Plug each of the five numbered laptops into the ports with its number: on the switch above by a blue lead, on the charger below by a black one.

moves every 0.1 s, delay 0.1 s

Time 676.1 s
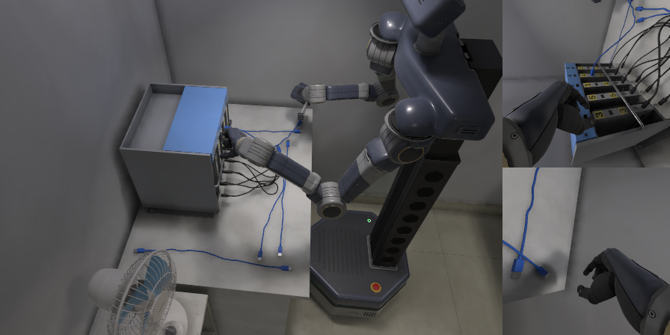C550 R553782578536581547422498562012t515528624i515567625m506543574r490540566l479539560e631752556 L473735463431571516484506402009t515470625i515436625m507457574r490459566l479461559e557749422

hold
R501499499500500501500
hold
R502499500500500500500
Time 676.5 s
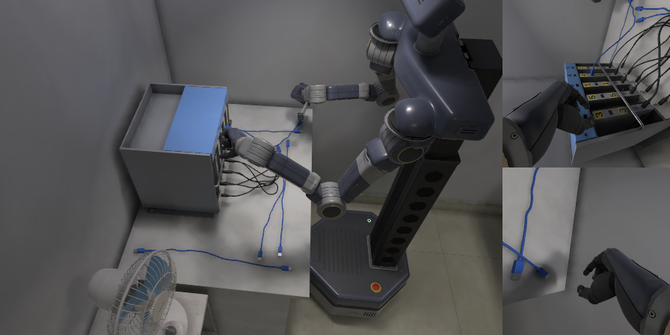C550 R553782578535581547422498562012t515528624i515567625m506543574r490540566l479539560e631752556 L473735463431571516484506402009t515470625i515436625m507457574r490459566l479461559e557749422

R501500500
hold
R498509496503499498500t500502500i500497500
R495526489507496495500t501507498i501493498m500500498r500500498l500500498
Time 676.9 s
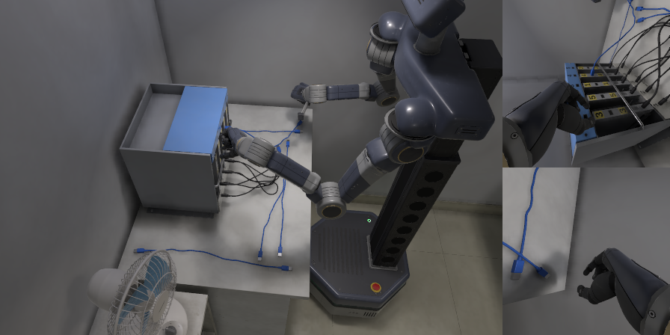C550 R553783578536580547422498562012t515528624i515567625m506543574r490540566l479539560e631752556 L473735463431571516484506402009t515470625i515436625m507457574r490459566l479461559e557749422

R493538483509494494500t500502500i500497500m500501500r499500500l500500499e488504501
R493541482509493494500t500498500i499501500m500500501r500500501l500500501e485505498
R495537486507495495500t500496501l500500501
R498529492504497497500m500500501
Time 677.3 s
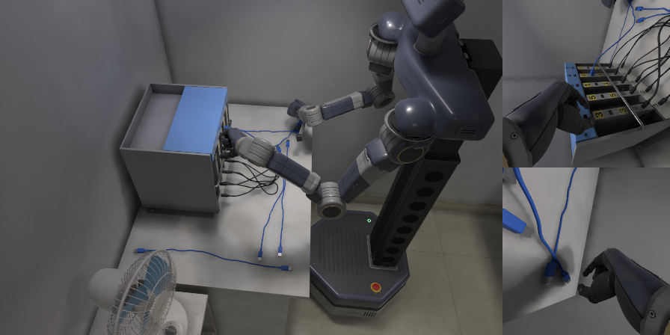C550 R550799572538570561417498555009t515530624i515564625m506543574r490540566l479539560e626754555 L473735463431571516484506402009t515470625i515436625m507457574r490459566l479461559e557749422

R500520497i500501500
R501514499
R501508500
hold
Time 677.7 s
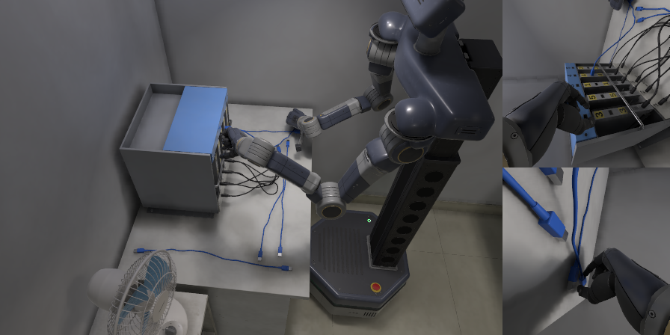C550 R549807570538568563416498553011t515528624i515565625m506544575r490540566l479539560e624756553 L473735463431571516484506402009t515470625i515436625m507457574r490459566l479461559e557749422

hold
Rt500504500i500497500
Rt500505500i500496500
hold
Rt500504500i500496500
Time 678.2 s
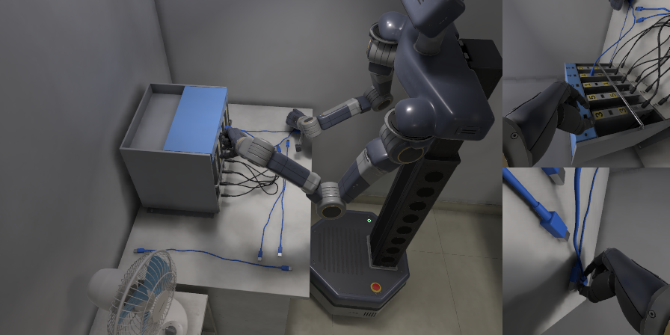C550 R549807570538568563416498554006t515532624i515562625m506544575r490540566l479539560e624756552 L473735463431571516484506402009t515470625i515436625m507457574r490459566l479461559e557749422

Rt500504500i500496500
Rt500499500i500499500
Rt501504498i501495498m500500499r500500499l500500499
Rt502510496i502490496m500500497r500500497l501500497
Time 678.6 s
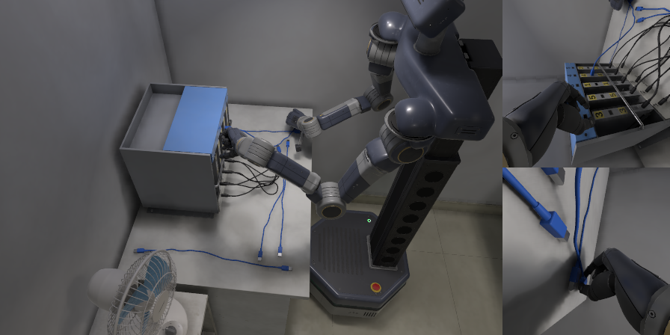C550 R549807570538568563416498553005t515532624i515561626m506544574r490540566l479539560e624756553 L473735463431571516484506402009t515470625i515436625m507457574r490459566l479461559e557749422

Rt502514495i502487495
Rm500500497r500500497l501501497
R501498500m500500497r500500497l501500497
R501495500t502512497i502489496m500500497r500500497
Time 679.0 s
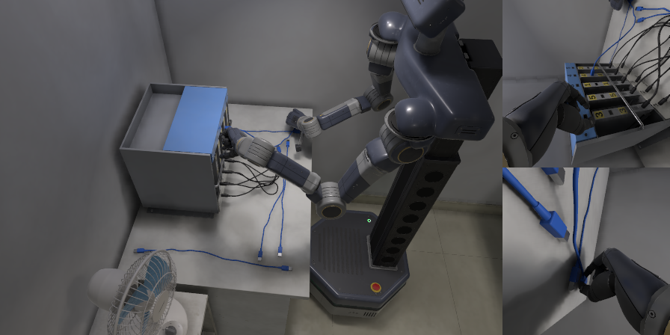C550 R549807570538568563416498553002t515535623i516559625m506544571r490540563l479540556e624756553 L473735463431571516484506402009t515470625i515436625m507457574r490459566l479461559e557749422

R501492500m500500497r500500497l500500498
R501488500m500500497r500500497l500500498
R501485499
R501490499m500500497r500501498l500501498
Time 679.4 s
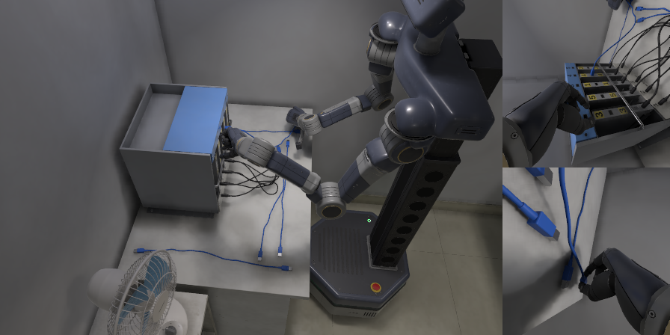C550 R549803570538568563416498554002t515535624i516559625m506544567r491540559l479539553e624755553 L473735463431571516484506402009t515470625i515436625m507457574r490459566l479461559e557749422

R501496500
Rm500500497r499501498
hold
Rm500501498r499501499l500501499
hold
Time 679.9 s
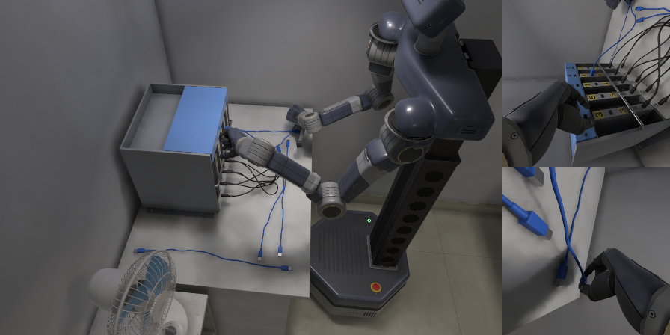C550 R549801570538568563416498554002t515535624i516559625m506545563r490541557l478541551e625755553 L473735463431571516484506402009t515470625i515436625m507457574r490459566l479461559e557749422

R500500499
Rr500502499
R500499499
hold
hold
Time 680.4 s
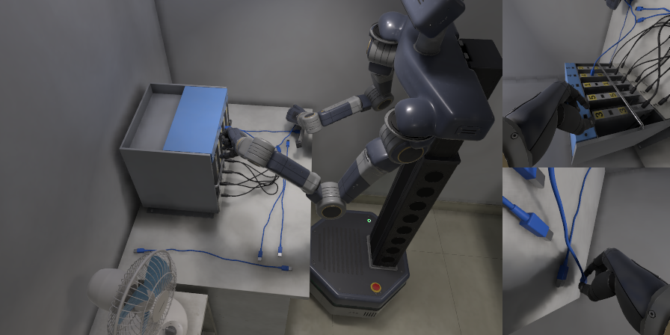C550 R549801570538568563416498553002t515535624i516559625m506545563r490543556l478541551e624755553 L473735463431571516484506402009t515470625i515436625m507457574r490459566l479461559e557749422

hold
R496493490500496501500
R491484479499492501500 L502499500
R486475471498490501500e492502498
R481468467497488501500 L502498499
